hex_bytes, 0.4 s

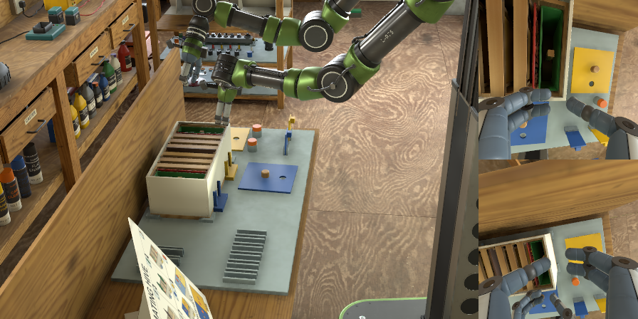R -193 835 1954, -20 98 5, 26 0 97, 20, tips 0 -19 130, 12 18 131, -12 18 131. L -83 920 1879, -15 97 21, 20 -18 96, 20, tips 0 19 129, 12 -18 131, -12 -18 130. Base. Camera 1089, -2 49 87, 100 4 0

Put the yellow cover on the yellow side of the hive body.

7FF823801800800800D8F8008008008008008008008008007FC81F805800800800D6E8008008008008008008008008007FF7FC7FE
